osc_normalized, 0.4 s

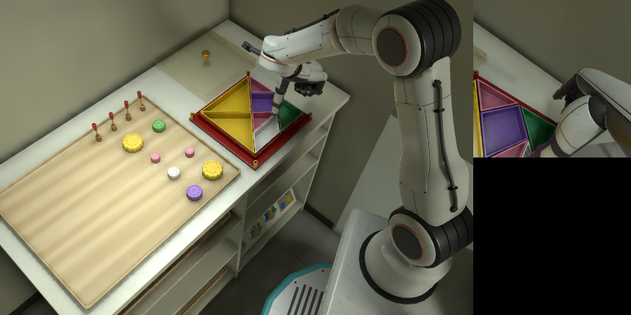R 439 -431 83, 0 0 -100, -36 -93 0, 86, tips 22 -8 177, 22 137 180, 9 62 105, -14 57 94, -30 55 85. Base. Camera 277 496 1044, 19 -55 -81, -92 -38 4

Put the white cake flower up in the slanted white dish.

[0.261, 0.418, 0.075, 0.007, -0.005, 0.098, 0.09, -0.002, 0.091, -0.001, -0.003, -0.084, 0.000, 0.000, 0.000, 0.000, 0.000, 0.000, 0.000, 0.000, 0.000, 0.000, 0.000, 0.000, 0.000]
